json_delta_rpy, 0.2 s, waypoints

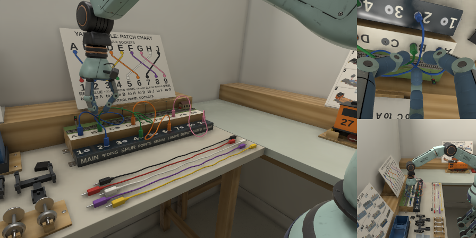R 598 183 139, -1 5 -100, 30 95 5, 21, tips 0 -19 146, 16 9 146, -16 9 146. Base. Camera -39 349 326, 76 -56 -33, -58 -81 4

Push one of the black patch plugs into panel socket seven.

{"arm": {"position": {"x": -22.1, "y": 0.4, "z": 15.5}, "rotation": {"roll": 5.4, "pitch": 3.0, "yaw": -5.9}, "thumb": {"thumb_x": 0.0, "thumb_y": 0.1, "thumb_z": 0.1}, "index": {"index_x": 0.3, "index_y": 0.3, "index_z": 0.1}, "middle": {"middle_x": -0.4, "middle_y": 0.1, "middle_z": 0.1}}, "base": {"forward": 0.1, "left": 0.0, "turn_left": 0.0}}
